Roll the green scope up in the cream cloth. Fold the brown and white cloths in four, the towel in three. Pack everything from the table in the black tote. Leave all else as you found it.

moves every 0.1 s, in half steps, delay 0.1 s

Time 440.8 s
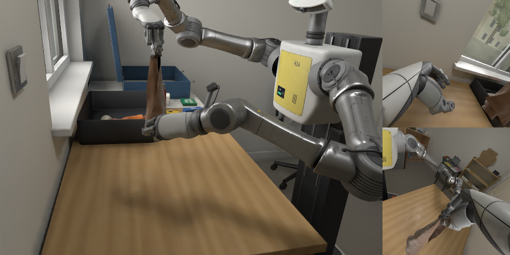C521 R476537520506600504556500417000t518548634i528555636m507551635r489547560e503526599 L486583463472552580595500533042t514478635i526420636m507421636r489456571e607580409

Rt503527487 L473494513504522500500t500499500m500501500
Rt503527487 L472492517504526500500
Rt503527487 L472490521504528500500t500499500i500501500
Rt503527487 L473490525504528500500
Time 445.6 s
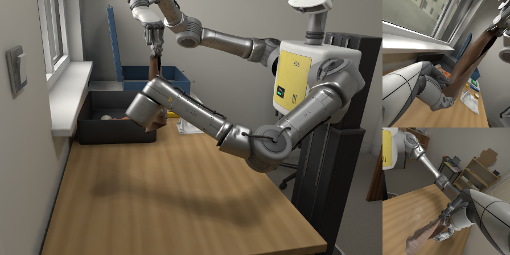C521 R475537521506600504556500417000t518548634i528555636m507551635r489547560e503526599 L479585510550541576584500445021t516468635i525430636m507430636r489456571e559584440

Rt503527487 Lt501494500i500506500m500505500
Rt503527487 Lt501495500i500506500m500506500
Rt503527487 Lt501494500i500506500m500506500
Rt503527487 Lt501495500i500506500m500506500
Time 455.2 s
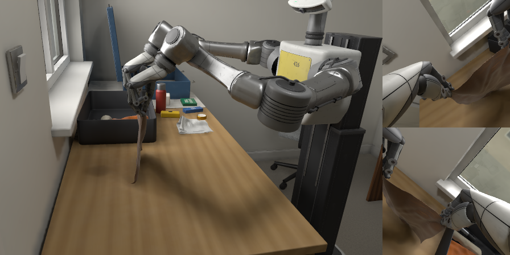C521 R457577527500600500406500467000t518548634i528555636m507550634r489547560e501542622 L471577478500600500598500519000t518452635i529447636m505451633r489454560e561550427

R533528509t503527487 L531530509t504470486
R533528511t503527487 L533530511t504470486
R533528511t503527487 L535528512500500498500t504470486
R535528512500500498500t503527487 L535528512t504470486e513512491
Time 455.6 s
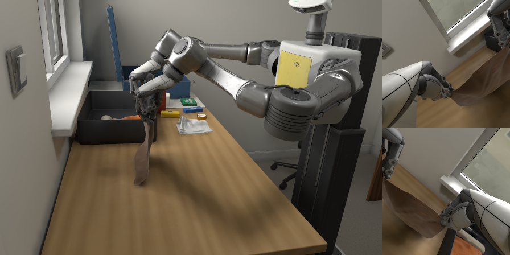C521 R463583529500600500406500467000t518548634i528555636m507550634r489547560e502546625 L477583480500600500598500520000t518452635i529447636m505451633r489454560e564554424

R537528510500500496500t503527487 L535526510500500496500t504470486e513510491
R535526510500500496500t503527487 L535526510500500496500t504470486e511510493
R535526510502500496500t503527487 L537526510500500496500t504470486
R537524510502500496500t503527487 L537524512500500496500t504470486
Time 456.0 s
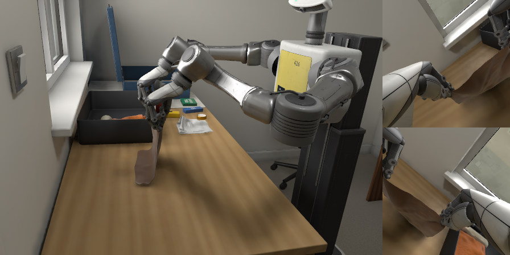C521 R470589531502600500406502467000t518548634i528555636m507550634r489547560e502550628 L484589482502600500598498520000t518452635i529447636m505451633r489454560e568556422

R537526512500500496500t503527487 L537524512502500496500t504470486
R537524512500500496500t503527487e503512510 L535524512502500496500t503470486
R537524512503502494500t503527487e501506506 L537524510500500496500t503470486
R537524510t503527487 L537524510500500496500t503470486
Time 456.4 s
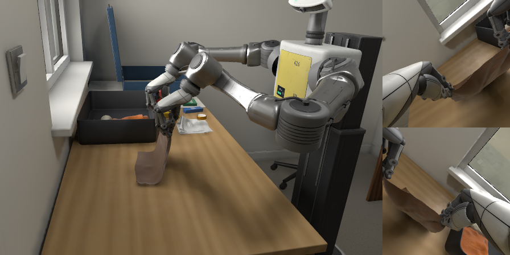C521 R478594533504600501406504467000t518548634i528555636m507550634r489547560e503553631 L491595484504600502598496519000t518452635i529447636m505451633r489454560e571559420

R537524510502500496500t503527487 L537524510501500494500t503470486
R537522510500500496500t503527487 L537522512t503470486
R537522512500500496500t503527487 L539522514500500496500t503470486
R539522512500500496500t503527487 L539522512500500496500t503470486
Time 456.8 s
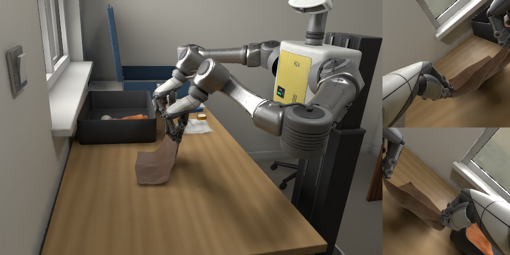C521 R485600535507600502406507467000t518548634i528555636m507550634r489547560e503556632 L499600486507600502598493520000t518452635i529447636m505451633r489454560e573562419

R539520512503500494500t503527487 L539520512501500494500t503470486
R539520510t503527487 L539518512t503470486
R539518510502500496500t503527487 L539518512500500496500t503470486
R541520512500500496500t503527487 L539520510501500494500t503470486
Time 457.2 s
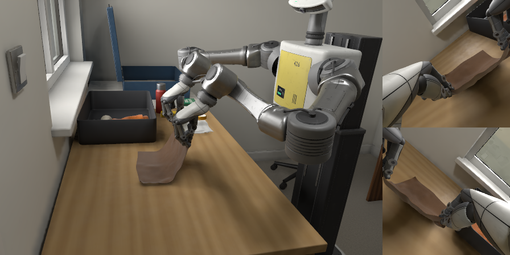C521 R493604537510599503406510467000t518548634i528556636m507550634r489547560e504559633 L507604488510600502598490519000t518451635i529446636m505451633r489454560e576565418

R537518512500500496500t503527487 L535516510t503470486
R533514509502500496500t503527487 L531514509500500496500t503470486
R525508507t503527487 L525510509t503471486
R518506506500500498500t503527487 L520506506500500498500t503471486
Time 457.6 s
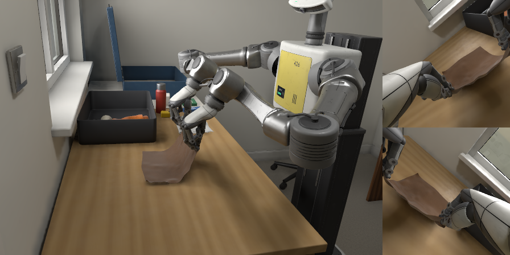C521 R500608539512599504406513467000t518548634i528556636m507550634r489547560e504562634 L514608490512599503597487519000t518451635i529446636m505451633r489454560e578567417

R510504503500500498500t503527487 L512502503500500498500t503471486e500496500
R506500503t503527487 Lt503471486e500494498
Rt503527487 Lt503471486
Rt503527487 Lt503471486
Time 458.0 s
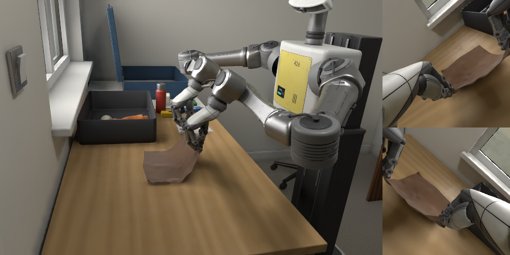C521 R502609540513599504407514467000t518548634i528556636m507550634r489547560e505563634 L516609491513599503597486519000t518451635i529446636m505451633r489454560e578567417

Rt503527487 Lt503471486
Rt503527487 Lt503471486
R500500500500502498500t503527487 L498498500t503471486
R498502498500506498500t503527487 L492498495500502498500t503471486
R492506495500510496500t503527487 L485498488500504496500t503471486
R489508493503512494500t503527487 L480498484501504494500t503471486
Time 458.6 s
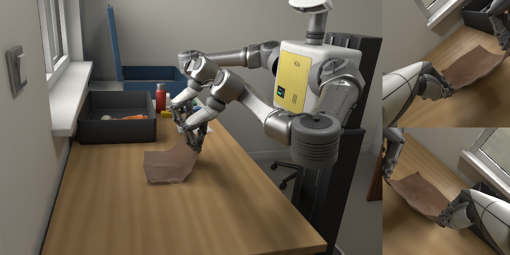C521 R502609539514599504406515469000t518548634i528556636m507550634r489547560e505563634 L514609490514599503597485518000t518451635i529446636m505451633r489454560e578567417

R483510492503514492500t503527487 L476498481501504494500t503471486
R479512492503512492500t503527487 L472500483501506492500t503471486
R477514494503508492500t503527487 L467500485501504492500t503471486
R475514493503504492500t503527487e497496490 L467500487501502492500t503471486
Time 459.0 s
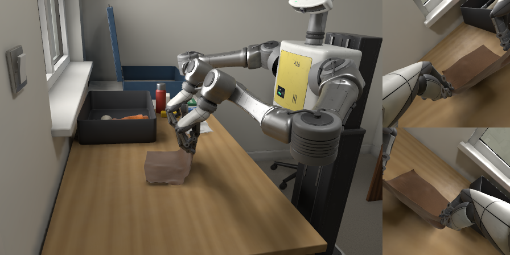C521 R498612537520598505405521478000t518548634i528556636m507550634r489547560e504564630 L509609486520598503597480515000t518451635i529446636m505451633r489454560e578565417

R475512493501502492500t503527487 L467502489501502492500t503471486
R474510495501502492500t503527487 L467506493501500492500t503471486
R472508497501500492500t503527487 L466510495501500492500t503471486
R472510497501500492500t503527487 L468514497501500492500t503471486
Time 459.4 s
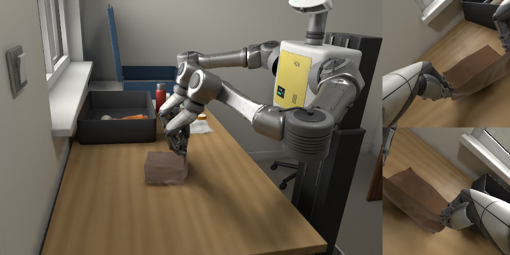C521 R492615536527596506406528480000t518548634i528556636m507550634r489547560e504564628 L501611483527596504595473514000t518451635i529446636m505451633r489454560e573564420

R472510497501500492500t503527487 L470516497501500492500t503471486
R474512497503500492500t503527487 L470518497501500492500t503471486
R476514498503500492500t503527487 L470520495501500492500t503471486
R478516498501500492500t503527487 L472520495501500492500t503471486
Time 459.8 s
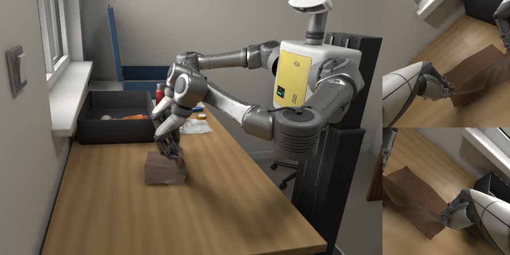C521 R487617535533594508408534480000t518548634i528556636m507550634r489547560e503564627 L495614482533594505593467514000t518451635i529446636m505451633r489454560e570565422

R478518498501500492500t503526487 L472520497501500492500t503471486
R478520498501500492500t503526487 L474522497501500492500t503471486
R478520498501500492500t503526487 L474524497501500492500t503471486
R480520498501500494500t503526487 L474526495501500492500t503471486
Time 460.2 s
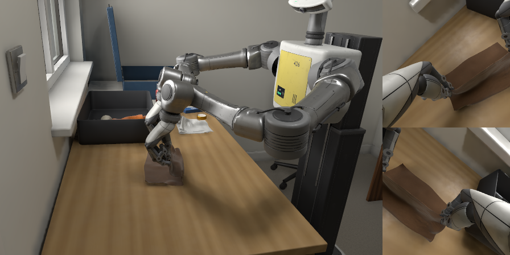C521 R482621534539592508410540480000t518548634i528556636m507550634r489547560e503565624 L490619481539592506591461513000t518451635i529446636m505451633r489454560e565567426

R480520496503500494500t503526487 L476524496501500492500t503471486
R480520498503500494500t503526487 L478524498501500494500t503471486
R480520498501502492500t503526487 L476524498501500494500t503471486
R482520498501502492500t503526487 L476526498501500494500t503471486
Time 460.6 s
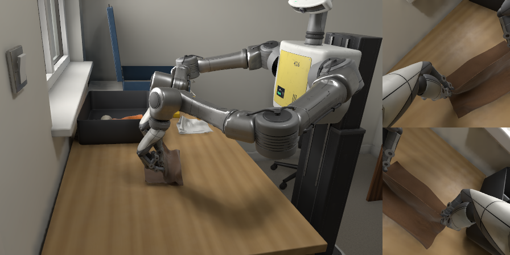C521 R478626533544589510413545481000t518548634i528556636m507550634r489547560e503567621 L484624480544589507589455513000t518451635i529446636m505451633r489454560e561568431

R482520496501500494500t503526487 L478524496501500494500t503471486
R484518498500500496500t503526487 L482522498501500494500t503471486
R488514499500500496500t503526487 L486516499t503471486
R492508499t503526487 L492512499498500498500t503471486
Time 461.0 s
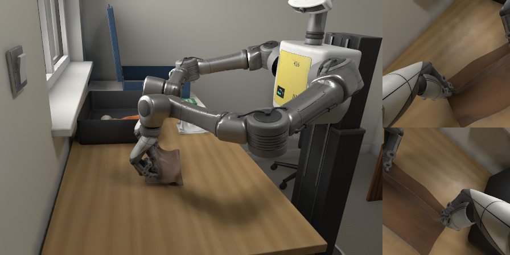C521 R474630533548587510415549482000t518548634i528556636m507550634r489547560e503569617 L479630480549587507586451512000t518451635i529446636m505451633r489454560e556571436

R496504500t503526487 L496508500t503471486
R500502502500500500500t503526487 L498502500t503471486
Rt503526487 Lt503471486
Rt503526487 Lt503471486
